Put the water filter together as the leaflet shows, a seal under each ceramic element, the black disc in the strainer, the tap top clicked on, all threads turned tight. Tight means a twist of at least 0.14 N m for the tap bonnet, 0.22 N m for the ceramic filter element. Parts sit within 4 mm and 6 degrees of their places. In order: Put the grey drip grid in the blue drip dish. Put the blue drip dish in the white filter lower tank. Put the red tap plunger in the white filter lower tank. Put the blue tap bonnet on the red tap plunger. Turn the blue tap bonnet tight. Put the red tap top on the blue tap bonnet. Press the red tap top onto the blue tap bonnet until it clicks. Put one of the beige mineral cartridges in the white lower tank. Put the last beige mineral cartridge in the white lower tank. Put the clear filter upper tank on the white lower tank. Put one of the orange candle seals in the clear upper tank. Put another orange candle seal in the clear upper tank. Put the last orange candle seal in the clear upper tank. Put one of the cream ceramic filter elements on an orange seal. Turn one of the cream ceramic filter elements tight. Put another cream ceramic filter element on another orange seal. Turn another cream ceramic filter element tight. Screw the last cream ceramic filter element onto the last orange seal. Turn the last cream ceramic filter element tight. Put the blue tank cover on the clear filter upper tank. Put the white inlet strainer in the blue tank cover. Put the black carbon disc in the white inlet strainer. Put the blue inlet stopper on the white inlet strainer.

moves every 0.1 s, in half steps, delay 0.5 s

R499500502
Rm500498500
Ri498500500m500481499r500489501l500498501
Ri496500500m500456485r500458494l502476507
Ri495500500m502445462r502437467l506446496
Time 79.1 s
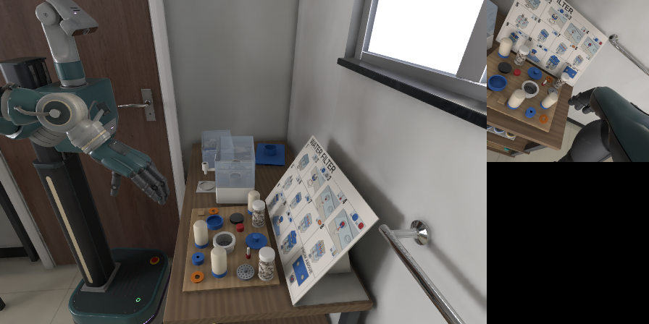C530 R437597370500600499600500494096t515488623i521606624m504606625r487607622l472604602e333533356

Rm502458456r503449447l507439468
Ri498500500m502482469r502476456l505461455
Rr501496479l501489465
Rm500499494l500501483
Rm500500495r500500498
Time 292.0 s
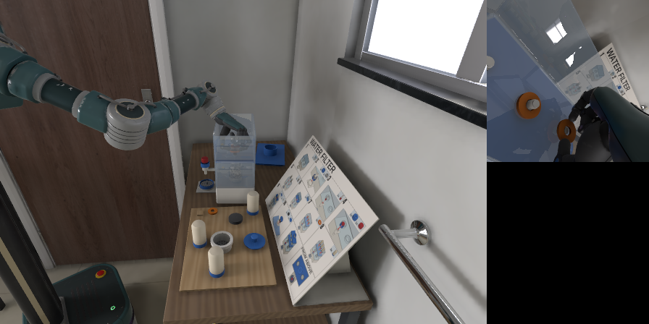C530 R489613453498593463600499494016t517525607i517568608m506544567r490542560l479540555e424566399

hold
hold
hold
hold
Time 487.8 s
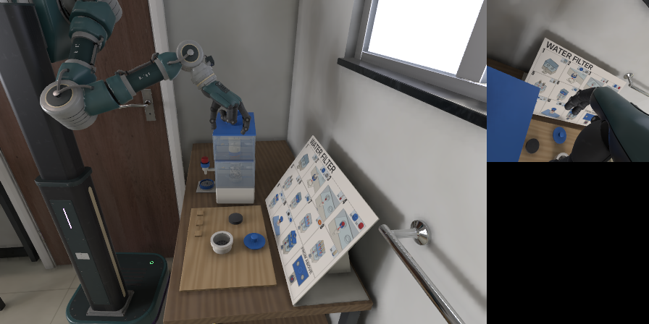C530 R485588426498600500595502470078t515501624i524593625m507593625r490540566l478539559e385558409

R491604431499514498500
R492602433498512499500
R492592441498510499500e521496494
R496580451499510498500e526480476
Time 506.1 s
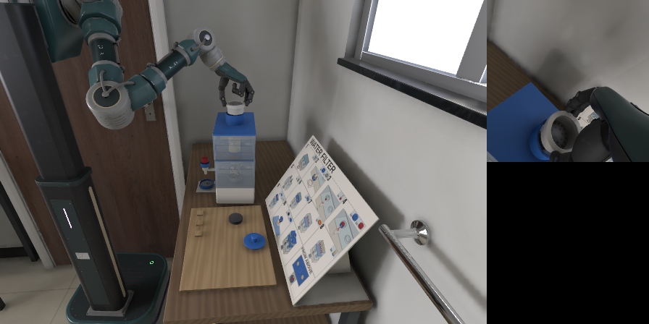C530 R489575473500600499598500522059t516512624i523585625m507586625r490543556l478542551e411559413

R497508503
R499508502
R499508502
R497510503
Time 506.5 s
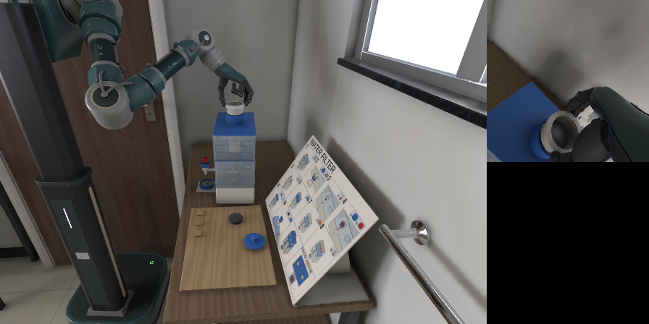C530 R488576473500600499598500522059t516512624i523585625m507586625r490543556l478542551e410559413

R497510503
R498508501
R498508501
R498510501
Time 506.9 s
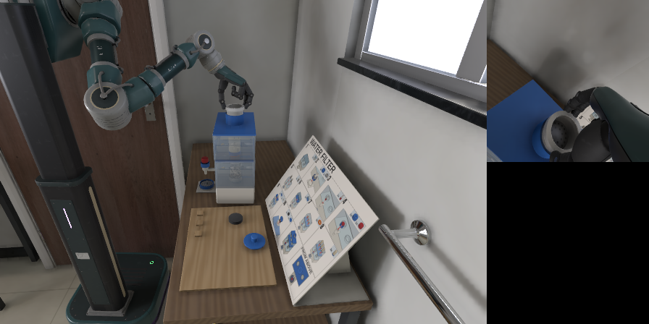C530 R489578473500600499598500522059t516512624i523585625m507586625r490543556l478542551e409560413

hold
hold
R497500503
hold
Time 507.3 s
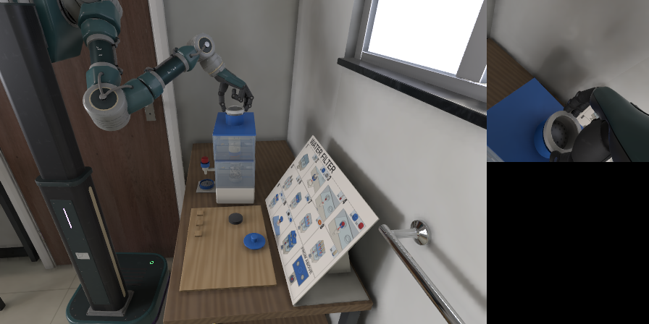C530 R488580473500600499598500522059t516512624i523585625m507586625r490543556l478542551e408561414

hold
R498500501498498499500t500509500i500495500m500496500
Rt501500500i500499500m500499500
R499500502500498500500t500499500i500501500m500501500
Rt500499500i500502500m500502500
Rt500499500i500503500m500503500
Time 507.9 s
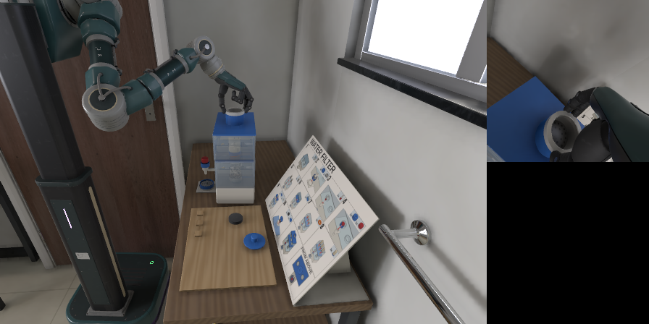C530 R488581473500600499598500522059t516512624i523585625m507586625r490543556l478542551e407561414

R497498503t500498500i500503500m500503500
R497482503t500494500i500504500m500504500r500498503l501498502
R497466497501502498500i500502500m500502500r500497504l501497503
R499464468m499500500r500498507l500498505
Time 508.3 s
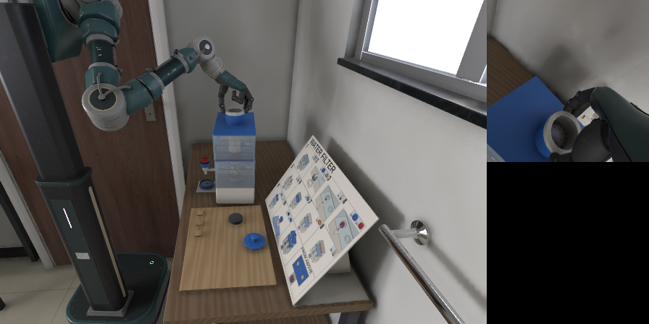C530 R489581473500600498597500523063t516509624i524587625m507588625r490543556l478542551e408561414

R498474435500502500500t499504500i500497500m500497500r500499508l500499507
R499490402t499506500i500495500m500495500r500500506
R501504382m500495500e436494485
R500528377502500501500t500501500i500499500m500499500e432506499
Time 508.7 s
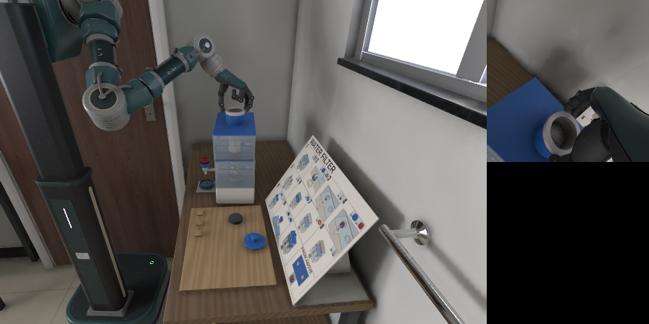C530 R489578473501600499597500522072t516504624i524591625m507591626r490541559l479540553e409560413

R500548385t500506500i500497500m500497499r500500499l500500499e440518512
R501566396t500501500i500498500m500498500r500500499l501500500e457546542
R501576411t500505500i500497500m500497500e474568569
R499578433t500498500i500499500m500499500r500500501e489564574
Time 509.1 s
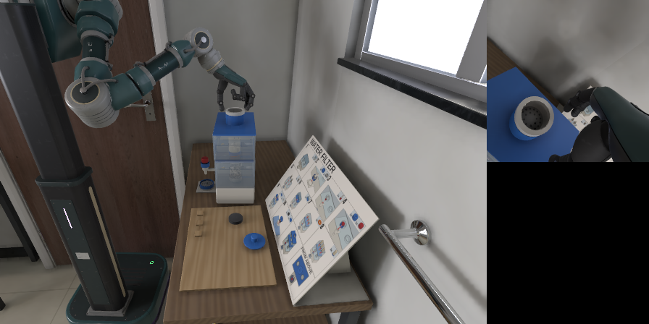C530 R489575454501600499598500522063t515509624i524586625m507587626r490540566l479539560e399556408

R499570452e498552564
R499562468i500501500e505540556
R497556480e507532548
R497552489e507528546
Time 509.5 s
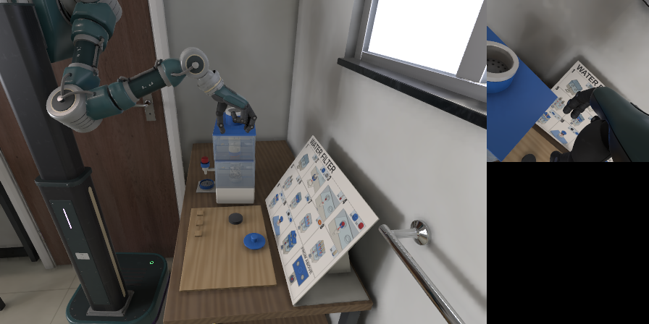C530 R490590429500600500598500522057t515512624i524584625m506584625r490540566l479539559e388565415

R498552493e511526547
R499554496e513524548
R500554500e513524548
R498554501e515522548
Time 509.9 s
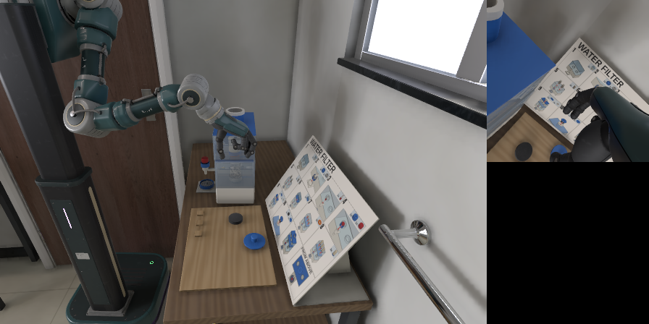C530 R490603422500600500598500522059t515510624i524584625m506584625r490540566l479539560e388574427

R498554501e516520546
R498556501e517516542
R499554502e512510531
R498554501e508504517
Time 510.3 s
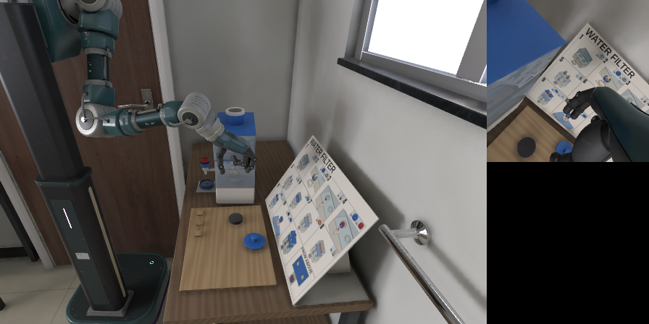C530 R490614421500600500598500522059t515510624i524584625m506584625r490540566l479539560e390579437

R498554501
R498554501
R498554501
R499554504
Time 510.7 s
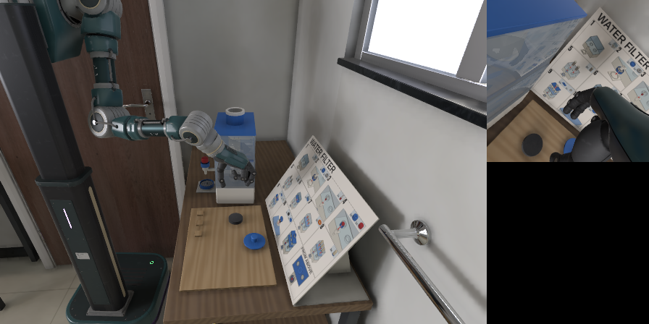C530 R490626421500600500598500522059t515510624i524584625m506584625r490540566l479539560e392582446

R499552504
R499544502
R498534501
R498516501
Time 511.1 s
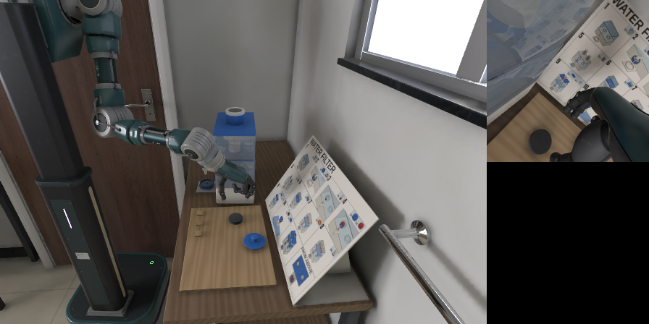C530 R490638421500600500598500522059t515510624i524584625m506584625r490540566l479539560e393583447

R498504501
hold
hold
hold
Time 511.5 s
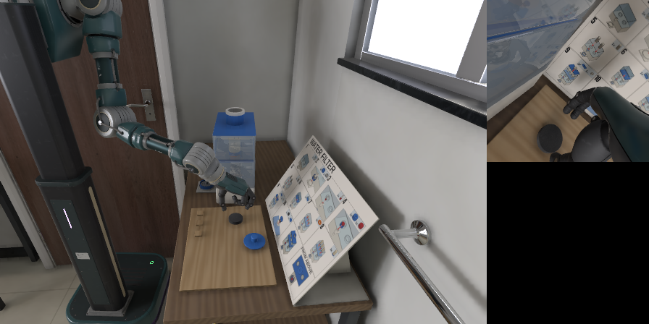C530 R490648421500600500598500522059t515510624i524584625m506584625r490540566l479539560e394583448

hold
hold
R499496502
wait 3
R498510501
R498522501t500503500i500497500m500497500e513502506
R498530501i500499500m500499500r500500499
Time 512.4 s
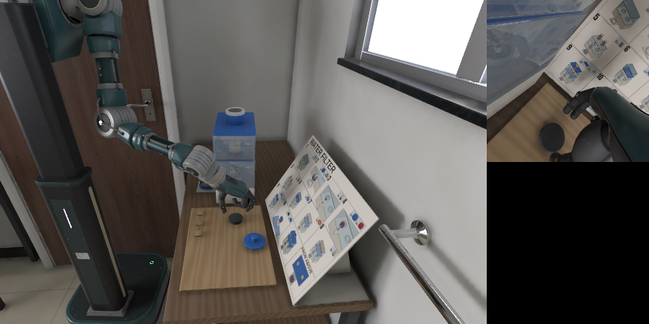C530 R490648421500600500598500522059t515510624i524584625m506584625r490540566l479539560e394583448

R497532503t501508500i500496500m500497500r500500498l500501498
R497528503500500500500t500501500i500499500m500499500r500500499l499500500
R499520502t500505500i500496500m500496500l500500499
R499510502t500498500i500499500m500499500r500500501l500500501
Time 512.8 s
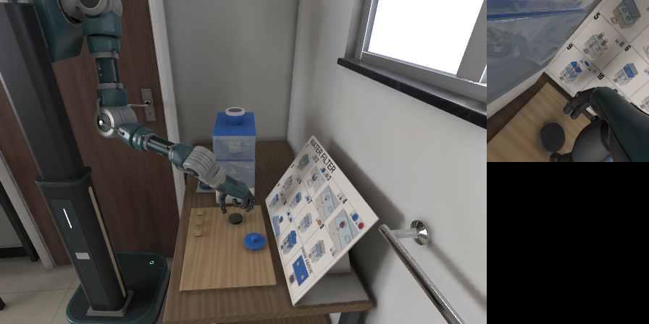C530 R490651421500600500598500522057t515511624i524583625m506583625r490540566l479539560e395583448

R498502501t500502500i500498500m500498500
Rt500504500i500495500m500495500
hold
Rt500504500i500495500m500495500
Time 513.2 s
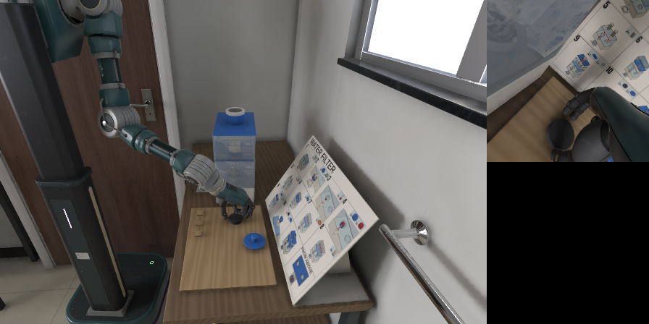C530 R490656421500600500598500522051t515515624i524581625m506581625r490540565l478539559e397583448

Rt500499500i500495500m500501500
Rt500503500i500499500m500499500
Rt500509498i500497499m500497499r500500498l500500499
Rt501515498i499495499m500494499r500500497l501500497
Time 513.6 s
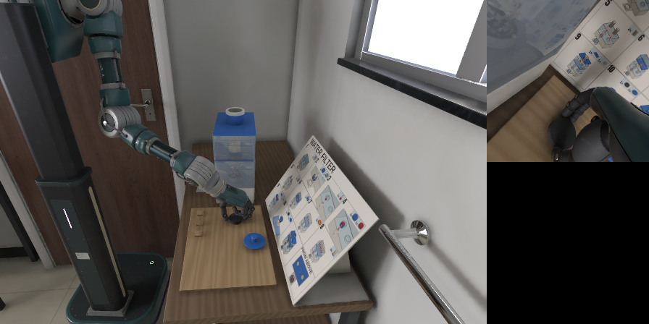C530 R490656421500600500598500522043t515518625i524576626m506576625r490540566l479539559e397583448

Ri499494499m500494499
Rt501513498i499492499m500492498r500500497
Rr500500497l500500498
Rl500500498
R499496502t501513497r500500497l500500498
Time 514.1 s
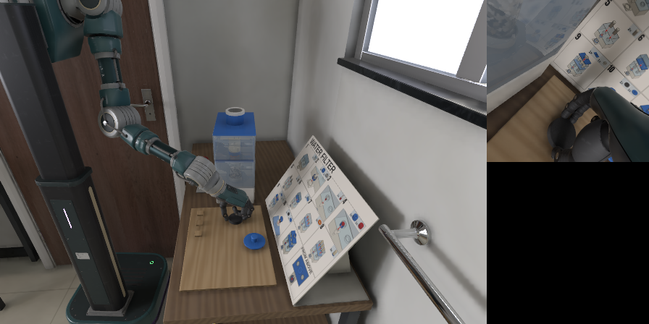C530 R490656421500600500598500522041t515519624i524575625m506575625r490540565l479539559e397583448

R499484502l500501498
R498466501r500501497l500501498
R498442501
R499418502t501514498l500501498e485500500
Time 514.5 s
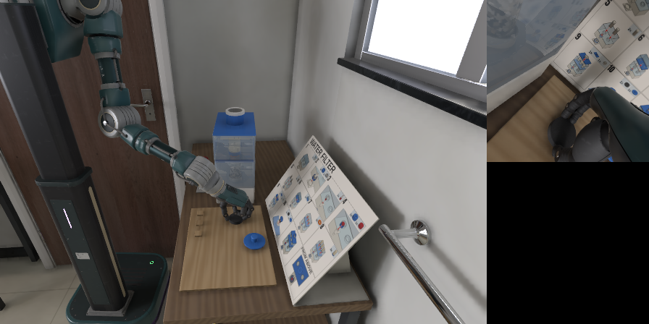C530 R490656421500600500598500522040t515520624i524575625m506575625r490540561l479539555e397583448

R499396502r499501498e488500497
R499380504e491496489
R498372501e497494480
R497370503r500502499l500501499e505492476
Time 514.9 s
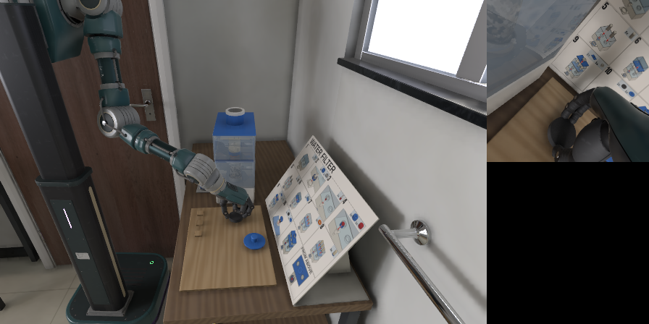C530 R490652421500600500598500522040t515519624i524574625m506575625r490541558l479540553e395583448

R498372514e513492477
R498372527e521492479
R498378543e527494485
R500384558e534494491
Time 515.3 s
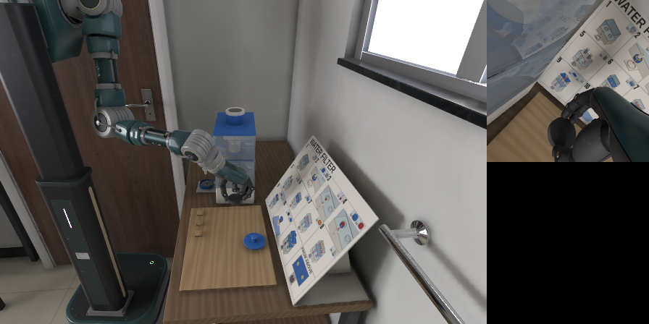C530 R490626421500600500598500522040t515519624i524574625m506575625r490542556l478541551e392582446

R500392573e542496498
R499398583e549496504
R497412595e552498513
R498428608
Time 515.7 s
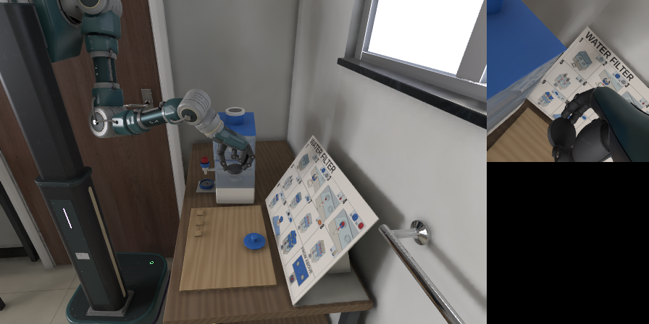C530 R490602425500600500598500521040t515519624i524574625m506575625r490543556l478542551e394581443

R498454616
R497476618
R496492607
R496502586
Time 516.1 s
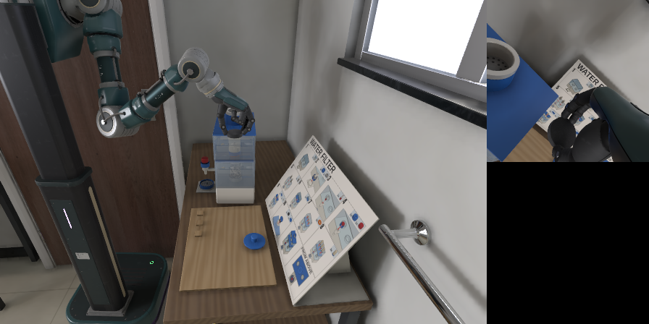C530 R490578443500600500598500521040t515519624i524574625m506575625r490543556l478542551e403581444

R498514551
R498522522
R496516505
R498506501
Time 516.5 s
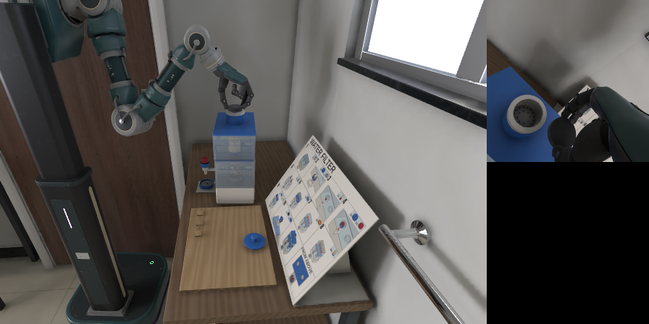C530 R489571464500600500598500521040t515519624i524574625m506575625r490543556l478542551e409582452

hold
hold
hold
R498500499502500501500
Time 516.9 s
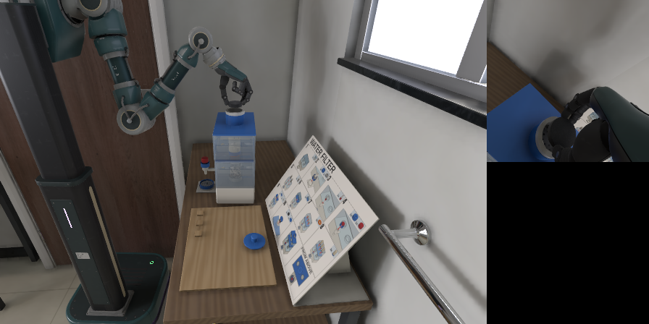C530 R489575473500600499598500521040t515519624i524574625m506575625r490543556l478542551e407583455

R499500498
R499502498501500502500
R498506499
R498508499
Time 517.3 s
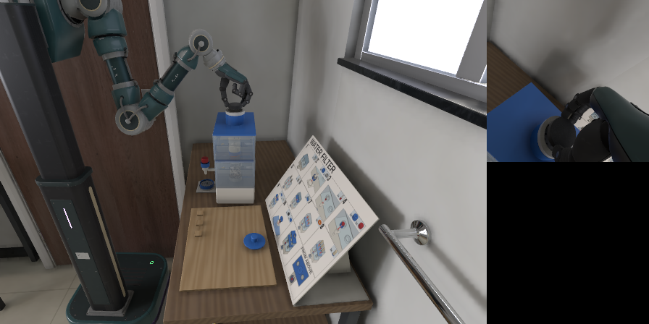C530 R489575473500600500598500521040t515519624i524574625m506575625r490543556l478542551e407583455

R498508501
R498508501
R498508501
hold
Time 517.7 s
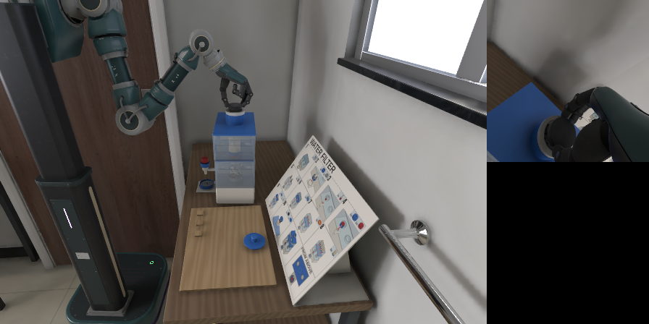C530 R489576473499600501598501521040t515519624i524574625m506575625r490543556l478542551e407583455

hold
hold
Rt501507499i499496499m500497499
R496498499500498500500t501500500i500499500m500499500
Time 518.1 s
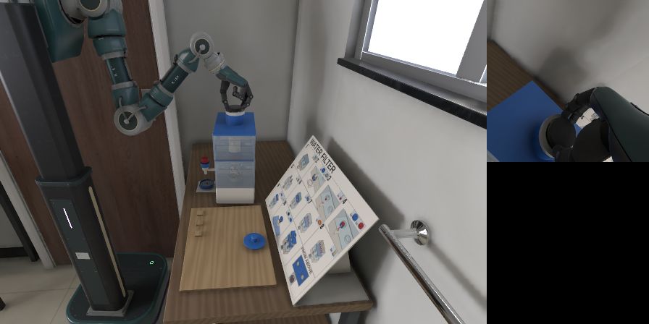C530 R489578473499600501598501521040t515519624i524574625m506575625r490543556l478542551e406583455

Rt500499500i500501500m500501500
Rt500499500i500502500m500502500
R498500501t500499500i500503500m500503500
R498498501t500498500i500503500m500503500
R499484502t500497500i500503500m500503500
R503470497500502500500m500501500r500498504l500498503
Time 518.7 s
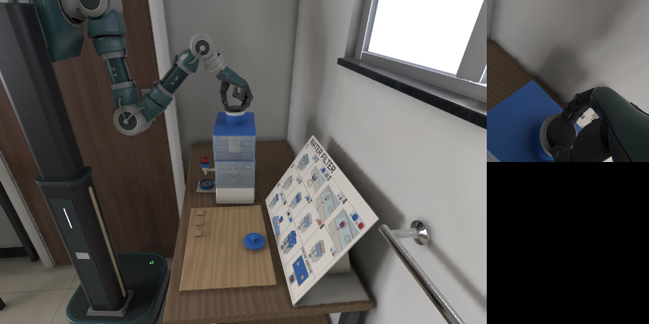C530 R489578473499600501597501522042t516518625i524575625m506575625r490543556l478542551e406583455

R514476473l500499503
R529492444t500504500i500497500m500497500r500498510l501497508
R543512417t499506500i500495500m500495500
R550528400499500498500i500495500m500495500l501499505
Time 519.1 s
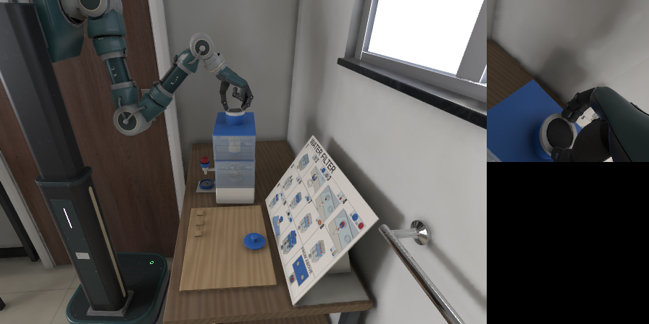C530 R489577473499600501597501522048t516516625i524578625m506579625r490543556l478542551e407583455

R552536394t500505500i500495500m500495500
R547540395t500502500i500499500m500499500e514484467
R541548395t501507499i499497500m500497500r500500499l500500499e511486470
R532556397t500501500i500499500m500499500r500499500l501500500
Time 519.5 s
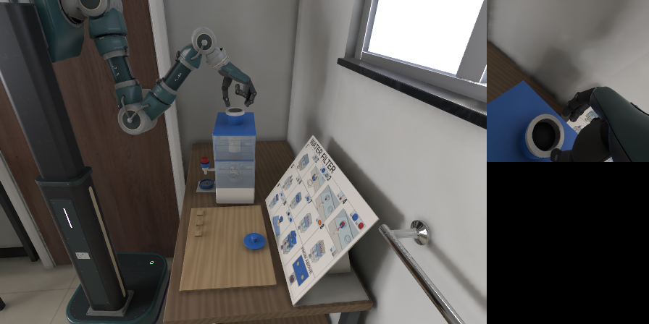C530 R495575463498600501598502522044t515518625i524577625m506577625r490540565l479539558e412581450

R521566400t500506499i500496499m500496499r500500499l500500499
R509574405t500498500i500499500m500499500r500500501l500500501
R497584410
R488588413
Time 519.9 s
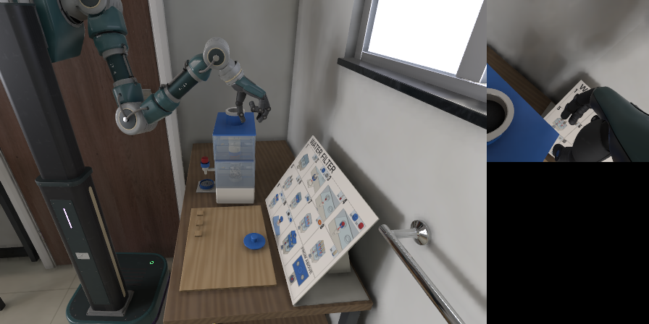C530 R505582443499600501598501522036t515522625i524573625m506573625r490541566l479539559e414578442

R482592418e489496486
R481592422r500500499e497494489
R484588435
R487580446
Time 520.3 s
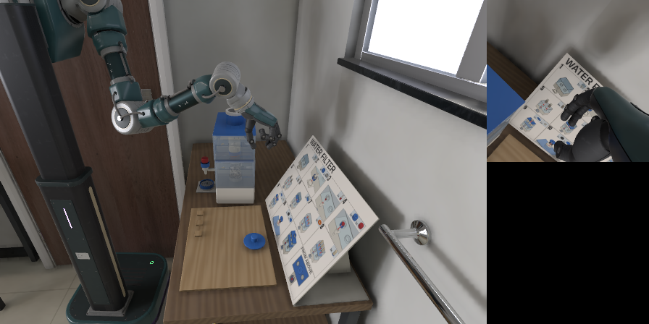C530 R510597422499600501598501522030t515525624i524570625m506570625r490540566l479539559e412575436

R490568464
R492558479
R493552488
R495550490
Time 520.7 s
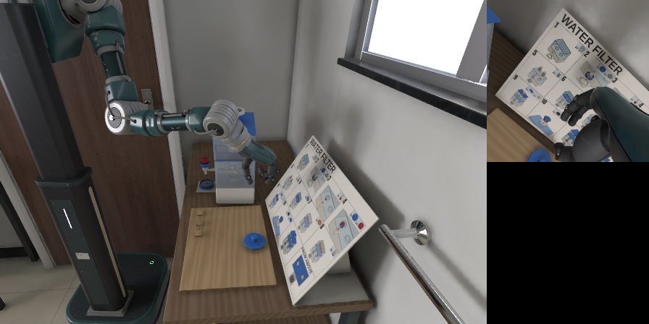C530 R506619403499600501598501522033t515523624i523571625m506570625r490540566l479539560e411574432

R496550493
R499548498
R498542501
R497530503499500498500
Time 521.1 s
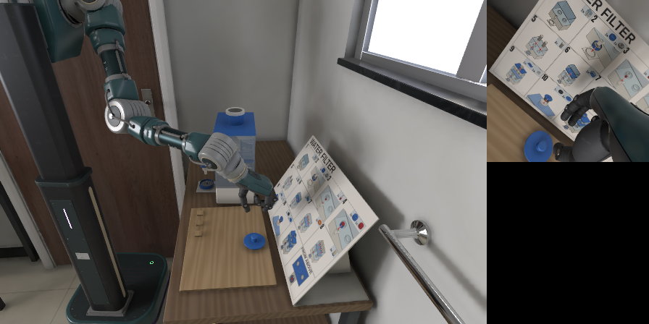C530 R505631397499600501598501522033t515523624i523571625m506570625r490540566l479539560e413572431

R497514503
hold
hold
R498498501
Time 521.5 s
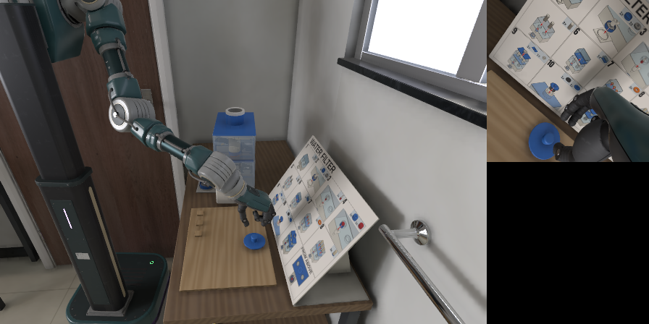C530 R505642395499600501598501522033t515523624i523571625m506570625r490540566l479539560e417571431

R498500501
R498508501
R498520501t500502500i500497500m500497500
R498528501i500499500m500499500
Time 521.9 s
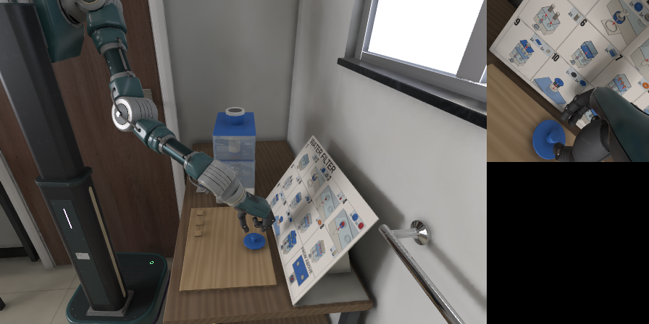C530 R505645395500600500598500522033t515523624i523571625m506570625r490540566l479539560e418571431

R499530502t500506499i500497499m500497499r500500499l500500499
R499526504t500503500i500498500m500498500r500500501l501500500
R496518505t500503500i500498500m500498500r500500499l500500499
R497508503t500499501i500500501r500500501l501500500
Rt500503500i500496500m500496500
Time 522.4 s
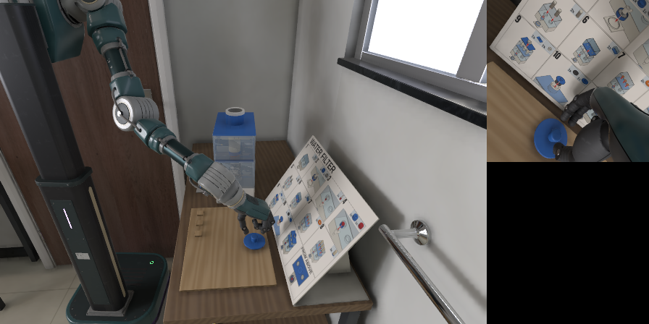C530 R505648395500600500598500522031t515524624i523570625m506569625r490540566l479539560e420570431

Rt500504500i500495500m500496500
R497498503i500494500m500496500
Rt499504500i500495500m500496500
Rt499503500i500494500m500496500
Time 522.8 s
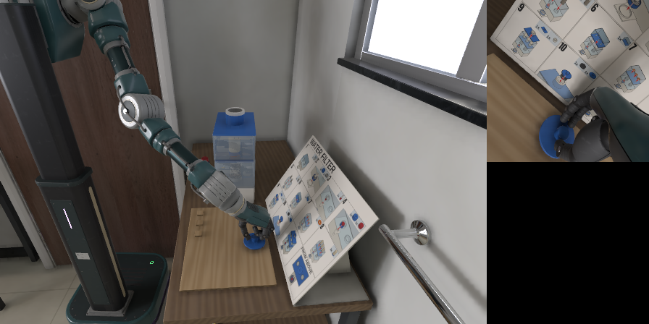C530 R505654395500600500598500522025t515527624i523567625m506567625r490540566l479539559e423568431

Rt500499500i500499499m500495500
Rt501505499i500497499m500499499r500500499
Rt501511497i499496498m500498498r500500497l500500498
Rt501514496i499495499m500497498l500500497
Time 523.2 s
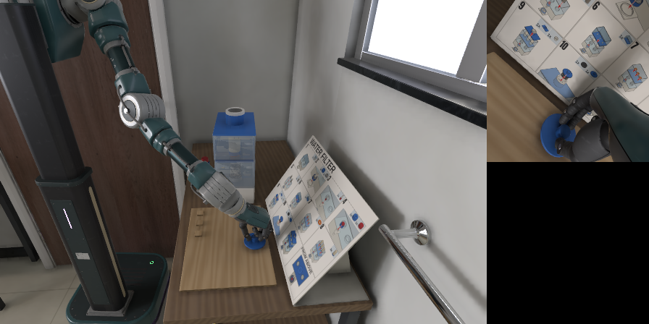C530 R505654395500600500598500522017t515531624i524562626m506562625r490540566l479539559e424568431

Rt501510497r500500497
Rt501510497i499494498r500500497l501500497
Ri499493498m499495498r500500497
R497494503r500500497l500500498
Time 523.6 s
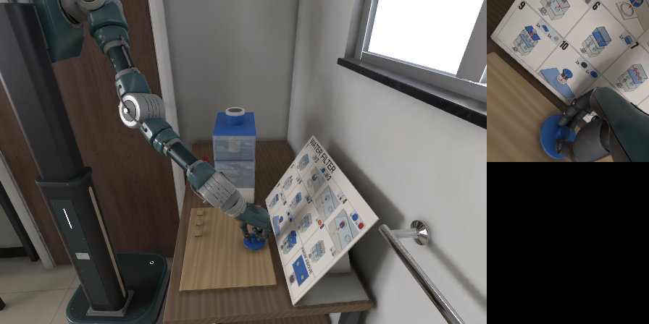C530 R505654395500600500598500522015t515530625i524560625m506560625r490540566l479539559e424568431

R497482503t501511497r500500497l500500498
R496468507l500500498
R494446519500498500500r500501497l500501498e466522515
R492426533m500495498
